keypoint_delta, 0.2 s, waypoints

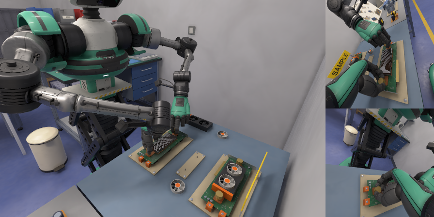R -47 419 474, -1 100 0, -28 0 96, 11, tips 16 34 123, 23 59 126, 5 60 125, -10 43 56, -22 42 51. L 57 419 600, 1 100 0, 13 -1 99, 11, tips 16 -34 124, 24 -60 125, 6 -60 125, -10 -43 56, -22 -41 51. Base. Camera 471, 0 47 88, 100 -1 0

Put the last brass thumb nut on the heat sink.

R499500500491501509512501490t501512496i498490497m501494497r500500500l500500500 L503500501503501485492500512t499491497i499507498m500507497r500500500l500500500 B500500500
